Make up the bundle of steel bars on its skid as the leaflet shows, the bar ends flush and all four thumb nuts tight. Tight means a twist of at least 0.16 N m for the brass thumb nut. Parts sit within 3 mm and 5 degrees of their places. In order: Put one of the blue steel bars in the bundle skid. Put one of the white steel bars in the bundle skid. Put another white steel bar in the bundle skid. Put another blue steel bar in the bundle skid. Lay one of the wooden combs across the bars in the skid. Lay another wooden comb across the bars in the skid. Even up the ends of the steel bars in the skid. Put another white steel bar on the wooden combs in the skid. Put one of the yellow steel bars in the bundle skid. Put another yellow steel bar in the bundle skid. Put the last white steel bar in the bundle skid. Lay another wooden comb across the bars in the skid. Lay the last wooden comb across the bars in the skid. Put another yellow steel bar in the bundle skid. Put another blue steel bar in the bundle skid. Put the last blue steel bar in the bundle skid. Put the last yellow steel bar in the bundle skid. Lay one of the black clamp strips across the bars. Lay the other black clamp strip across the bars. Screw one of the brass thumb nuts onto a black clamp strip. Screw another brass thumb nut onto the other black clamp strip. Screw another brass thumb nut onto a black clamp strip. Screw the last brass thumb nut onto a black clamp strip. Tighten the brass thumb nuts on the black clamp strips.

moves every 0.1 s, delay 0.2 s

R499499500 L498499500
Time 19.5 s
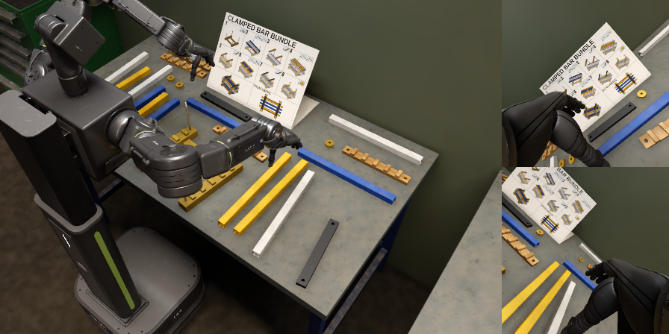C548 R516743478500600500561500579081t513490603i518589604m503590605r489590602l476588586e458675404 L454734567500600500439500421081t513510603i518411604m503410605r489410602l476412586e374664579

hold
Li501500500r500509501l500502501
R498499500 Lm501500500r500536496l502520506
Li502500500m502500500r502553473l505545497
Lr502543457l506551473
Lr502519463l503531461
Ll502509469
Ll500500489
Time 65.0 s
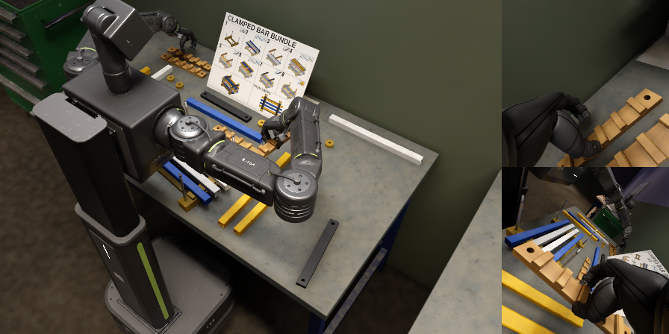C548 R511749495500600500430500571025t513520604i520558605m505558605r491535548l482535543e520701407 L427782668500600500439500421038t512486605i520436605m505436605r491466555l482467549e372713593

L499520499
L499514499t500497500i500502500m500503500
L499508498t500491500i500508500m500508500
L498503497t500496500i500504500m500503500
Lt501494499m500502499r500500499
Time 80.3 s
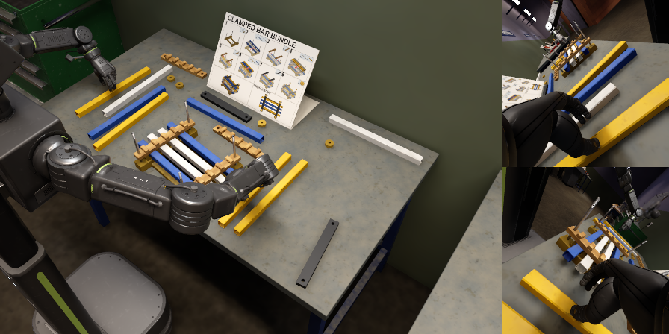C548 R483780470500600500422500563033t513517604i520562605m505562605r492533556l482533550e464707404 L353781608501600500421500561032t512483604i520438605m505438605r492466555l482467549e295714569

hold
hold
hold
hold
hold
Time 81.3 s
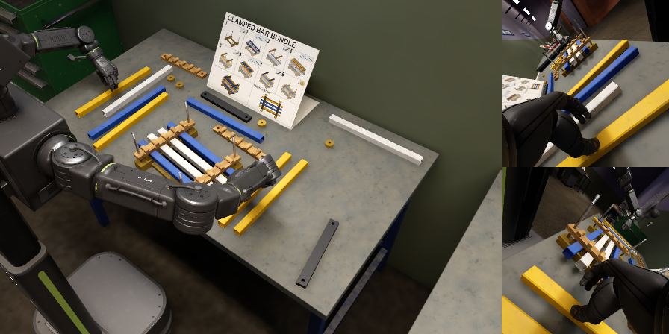C548 R484781470500600500422500563033t513517604i520562605m505562605r492533556l482533550e463707404 L354781608500600500421500561032t512483604i520438605m505438605r492466555l482467549e295713569

R481481527500526500500t500501500i501500500m500499500r500501500l500500501
R479479530500530500500t500506499i500497500m500496500r500500499l500500499
R477480532500531500500t500496501i500500501m500501501r500500501l500500501
R477484533501531500500
R477488534501532500500
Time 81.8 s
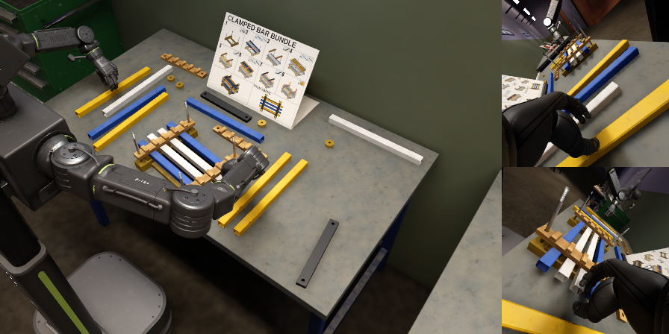C548 R477774481500600499447501585022t513524603i520559605m505557605r492534555l482533549e462705400 L354781608500600500421500561032t512483604i520438605m505438605r492466555l482467549e295713569

R477493534501532499500
R476496534501532499500m500501500
R476499534501531500500
R476500534502531500500e509502528
R477502534502532500500e510502534
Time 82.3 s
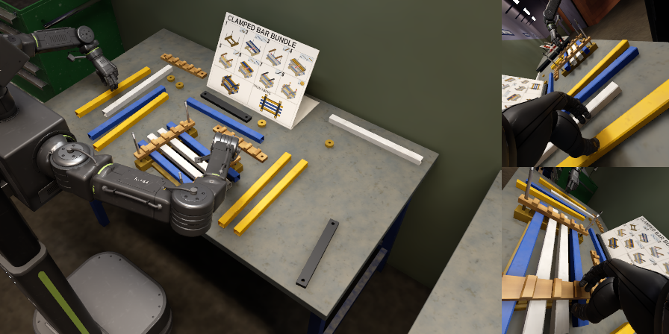C548 R468770496500600498493502600028t513519604i520559606m505559605r492534556l482533550e464705404 L354781608500600500421500561032t512483604i520438605m505438605r492466555l482467549e295713569

R477504534501532499500e510506540
R477505534501532499500
R478506534501532499500
R479506533501531499500
R480506530501529499500
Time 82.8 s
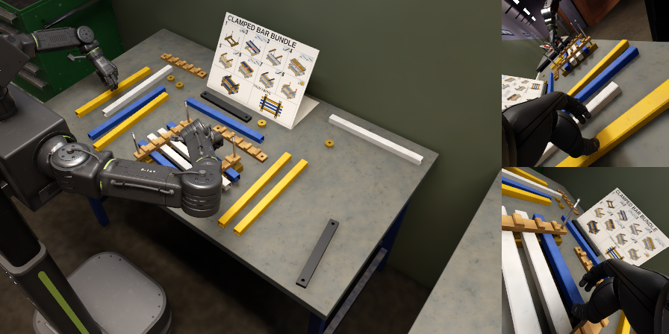C548 R458772511499600499539501592028t513519604i520559606m505560605r492534556l482533550e468708421 L354781608500600501421500561032t512483604i520438605m505438605r492466555l482467549e295714569

R483504524501523499500
R487503517500517499500
R492502509500510499500
hold
hold
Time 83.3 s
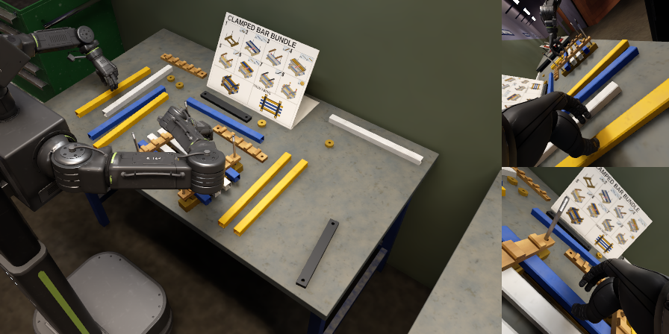C548 R451774522500600500569500572028t513519604i520559606m505560605r492534556l482533550e467713439 L354781608500600500421500561032t512483604i520438605m505438605r492466555l482467549e295714569

hold
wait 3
R501499498
hold
hold
hold
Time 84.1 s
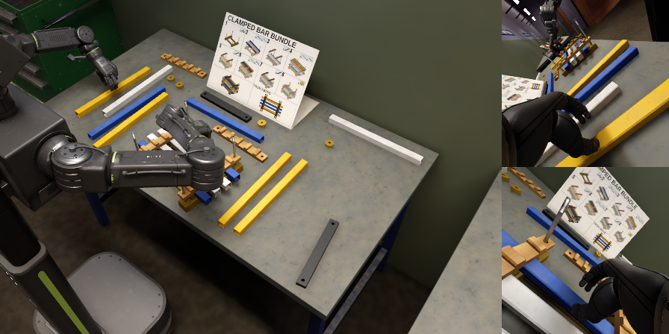C548 R450774523500600500571500570028t513519604i520559606m505560605r492534556l482533550e467713439 L354781608500600500421500561032t512483604i520438605m505438605r492466555l482467549e295714569

R500506500500500501500
R500512500
R500516500
R500516499
R500513499
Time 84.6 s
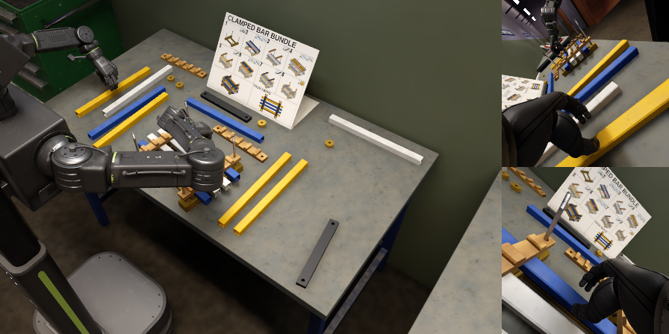C548 R451778523500600500571500570028t513519604i520559606m505560605r492534556l482533550e466715439 L354781608500600500421500561032t512483604i520438605m505438605r492466555l482467549e295714569

R500509499t500503500i500496500m500497500
R499505499t500505500i500494500m500495500
R500503499i500494500m500495500
Rt499500500i500498500m500499500
Rt500507498i499495498m500497498r500500499l500500499
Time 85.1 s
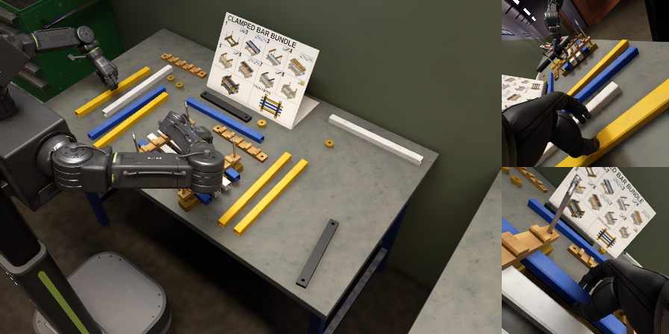C548 R451781523500600500571500570023t513522605i520557606m505557605r492534556l482533550e466717440 L354781608500600500421500561032t512483604i520438605m505438605r492466555l482467549e295714569

Rt501515496i499492497m500494497r500500497l501500498
Rt502519494i499489497m499491497
Rl501500498
Rt502518494i498489497r500500498l501500498
Rr500500498
Rr500500498l500500498
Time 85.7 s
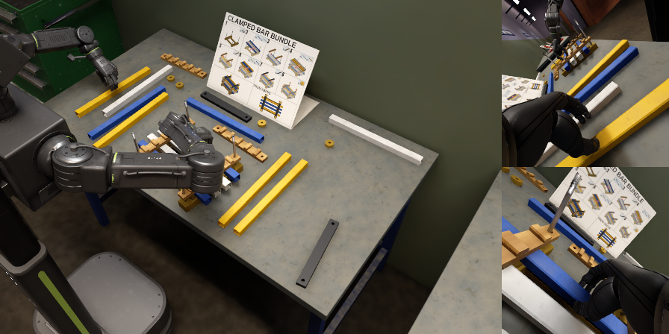C548 R451782523500600500571500570020t513523604i520556606m505556605r492534552l483533547e466717440 L354781608500600500421500561032t512483604i520438605m505438605r492466555l482467549e295714569

R500500498
R501500497r500500498l500500498
hold
R501500497r500500498l500501498
hold
Rt501514496i499491498m500494498
R501500498t500505499i500497499m500498499l500500501
R502500499t500499500i500501500m500501500r500500501
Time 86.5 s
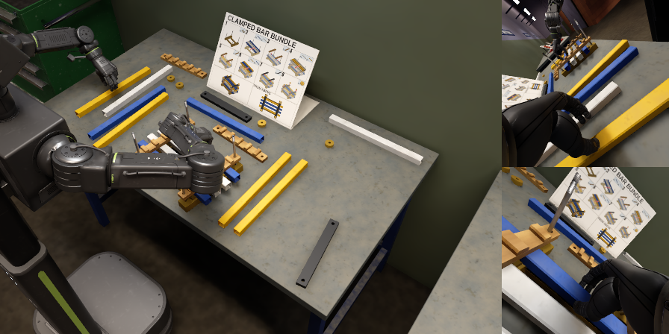C548 R451782523500600500571500570021t513523604i520556606m505556605r492534548l482534544e466717439 L354781608500600500421500561032t512483604i520438605m505438605r492466555l482467549e295714569

Rt500499500i500501500m500501500e500496503
Rt500499500i500502500m500502500l500499500
Rt500498500i500503500m500503500
R500497499m500502500
R500486497
R501471494
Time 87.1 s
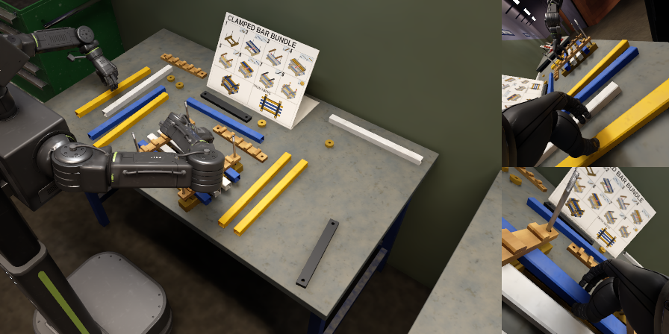C548 R451782523500600500571500570028t513519604i520559606m505559605r492534549l482533544e466716440 L354781608500600500421500561032t512483604i520438605m505438605r492466555l482467549e295713569

R503453487i500501500r500500502l501500501
R505439480e506469475
R507434475l500501503e505459472
R507436474m500501500r500500502l500500503e502455472 Le502501500
R505447478e499460478
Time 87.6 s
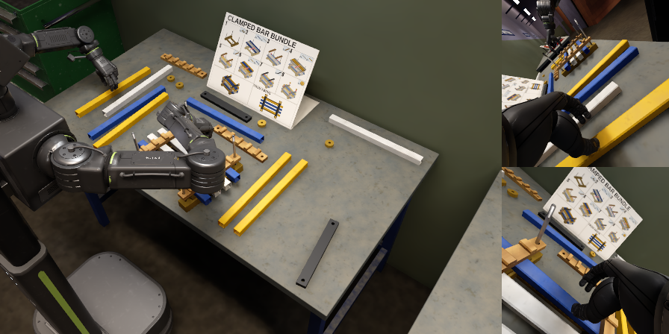C548 R453762517500600500571500570028t513519604i520561606m505560605r492533551l482533546e468706431 L354781608500600500421500561032t512483604i520438605m505438605r492466555l482467549e295713569

R504460483r500500502l500499502e498469482
R502476490r500500502
hold
R500497498r500500502l500501501
hold
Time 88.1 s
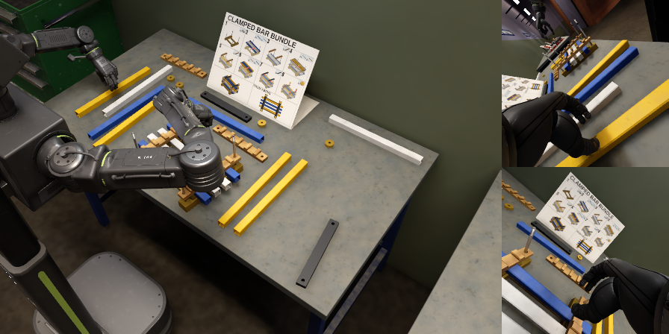C548 R455746511500600500571500570029t513519604i520561606m505560605r492533554l482532549e468694424 L354781608500600500421500561032t512483604i520438605m505438605r492466555l482467549e295713569

hold
B499501500
B493507500
B482517500
B473526500
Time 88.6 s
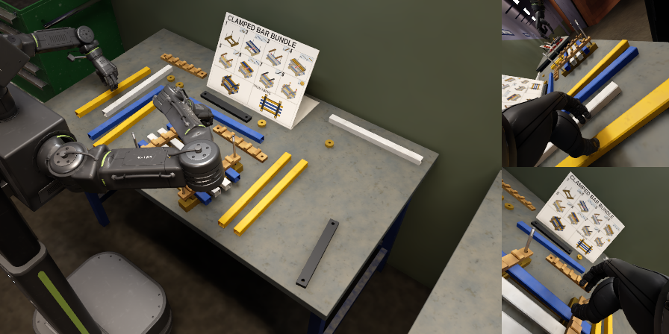C548 R454747511499600500571501570029t513519604i520561606m505560605r492533556l482533550e466694423 L353781608500600500421500561032t512483604i520438605m505438605r492466555l482467549e293713569

B469530500
B472527500
B482518500
hold
hold
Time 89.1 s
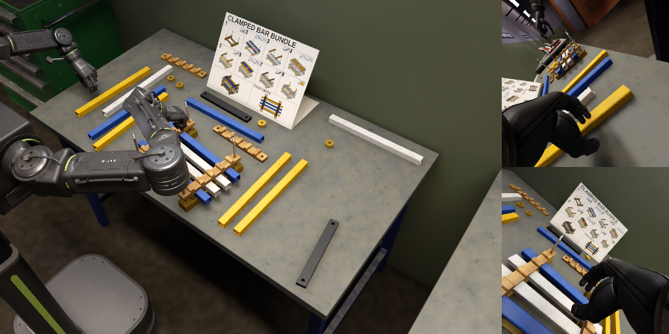C548 R432745507501600500571500570029t513519604i520561606m505560605r492533556l482533550e448694421 L332780605501600500421501561032t512483604i520438605m505438605r492466555l482467549e275714566

hold
hold
hold
hold
hold
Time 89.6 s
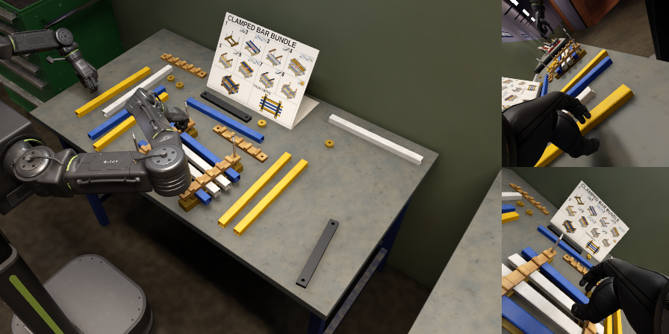C548 R435746508500600500571500570029t513519604i520561606m505560605r492533556l482533550e448694421 L334781605500600501421500561032t512483604i520438605m505438605r492466555l482467549e274713566

hold
hold
hold
hold
hold
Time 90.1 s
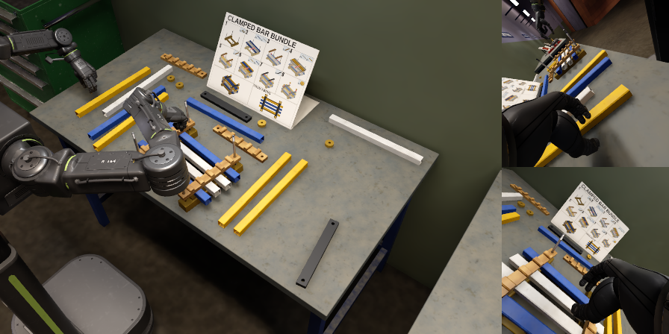C548 R435746508499600500571500570029t513519604i520561606m505560605r492533556l482533550e448694421 L334781605500600500421500561032t512483604i520438605m505438605r492466555l482467549e275713566

R500510499i500499499m500499500
R501521499
R501537499i500499500
R501547500
R501552499
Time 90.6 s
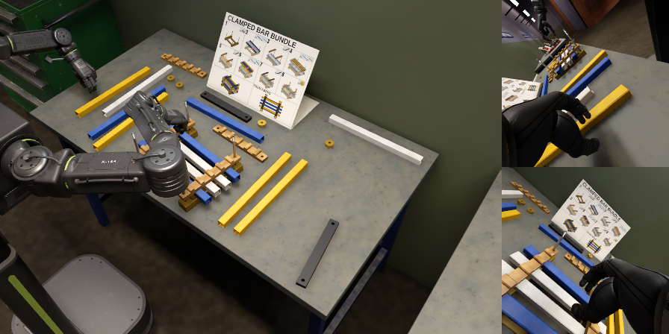C548 R435752508500600500571500570028t513519604i520560605m505560605r492533556l482533550e448696421 L334781605500600500421500561032t512483604i520438605m505438605r492466555l482467549e275713566

R500550499e500519511
R500541499
R500531499
R500518499
hold
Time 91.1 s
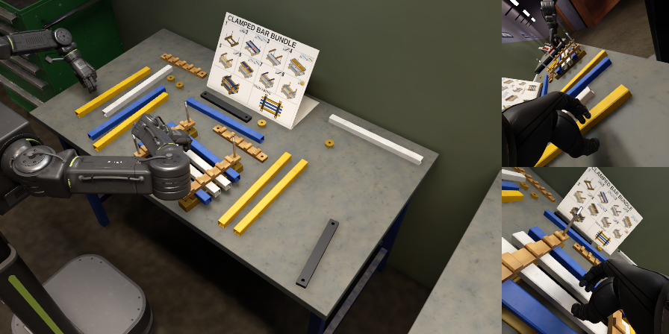C548 R435773508500600500571501570028t513519604i520559605m505559605r492533556l482533550e448704425 L334781605500600500421500561032t512483604i520438605m505438605r492466555l482467549e275713566

hold
hold
R500505499500500499500
R500510499
R499515499
R499515499
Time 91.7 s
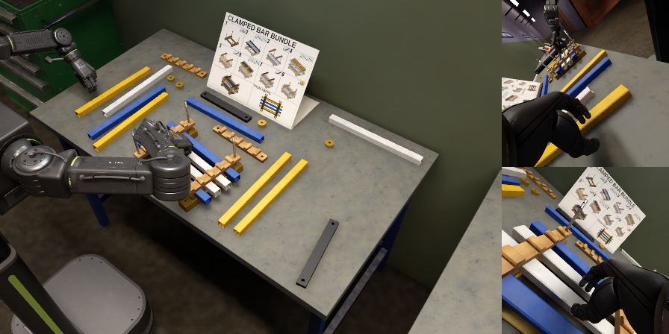C548 R436776508500600500571500570028t513519604i520559605m505559605r492533556l482533550e448706426 L334781605500600500421500561032t512483604i520438605m505438605r492466555l482467549e275713566

R499512499
R500508499t499502500i500497500m500498500
R500505500t499504500i500495500m500495500
R500503500t500504500i500495500
Rt500504500i500499500m500501500
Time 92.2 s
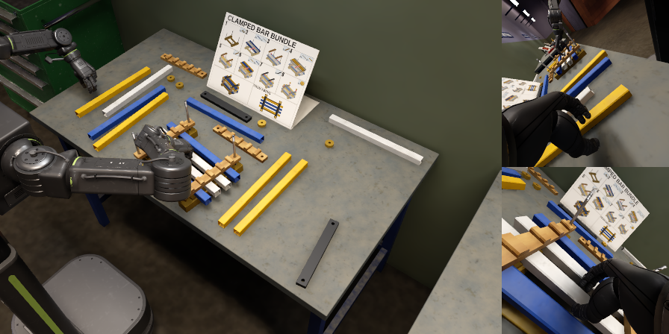C548 R436781508500600500571500570025t513520604i520558606m505558605r492533556l482533550e448708427 L334781605500600500421500561032t512483604i520438605m505438605r492466555l482467549e275713566

Rt501505499i500497499m500499499
Rt501512497i499494498m500496499r500500498l501500499
R500501499500500500500t502518494i499490497m500492497l501500498
Rt502518494m500492497r500500497
Rt502519494i499490497m500491497l500500498
Rr500500498l500500498
Rr500500498l500500498
R500501498r500500498l500500498
R501501497
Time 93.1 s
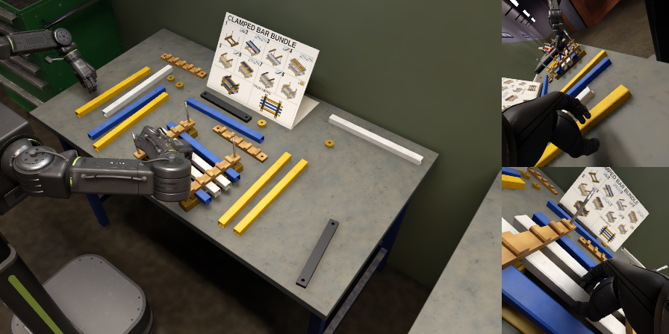C548 R436781508501600500571499570020t513523604i520555605m505556604r492533551l482533546e448709427 L334781605500600500421500561032t512483604i520438605m505438605r492466555l482467549e275713566

Rr500500498l500501498
R501501497
hold
Rt501514496i498492498m500494498r500501499
R501501498t500505499i499497500m500498500r500501500
R502501499t500499500i500501500m500501500r500500501
Rt500499500m500501500
Rt500498500i500502500m500502500
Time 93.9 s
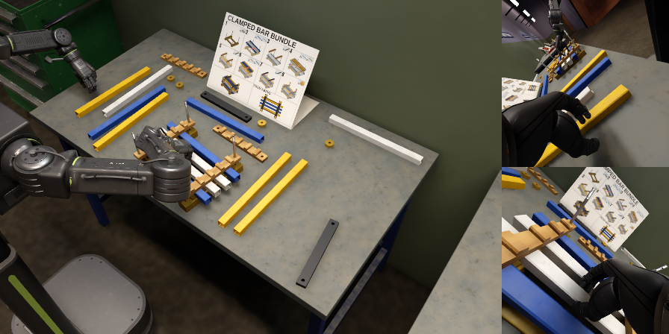C548 R436781508501600500571499570022t513522604i520556606m506556605r492534549l482534544e448709426 L334781605500600500421500561032t512483604i520438605m505438605r492466555l482467549e275713566

Rt500498500i500503500m500504500
R501499498
R501488496m499505501
R502472494m499505501e501485491
R503453487m500502501r500500501l500500501e501477478
R504440480m500500501r500500502l500498502e499474468
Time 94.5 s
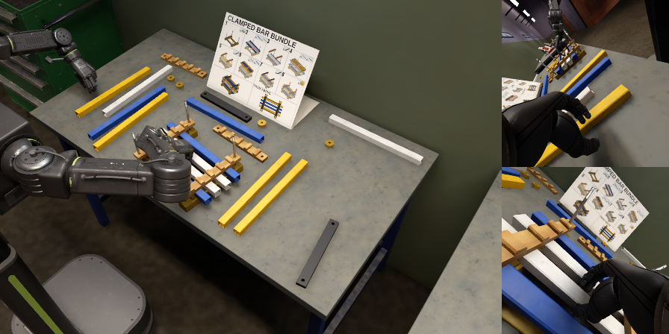C548 R437779507501600500571499570028t513519604i520559605m505560604r492533550l482534544e448707425 L334781605500600500421500561032t512483604i520438605m505438605r492466555l482467549e275713566

R505434475l500499504e495476461
R506436474t499500500m500499500r500500502e494479461
R505447478l500500502
R504460484r499500502l500500501
R502477490l500500501
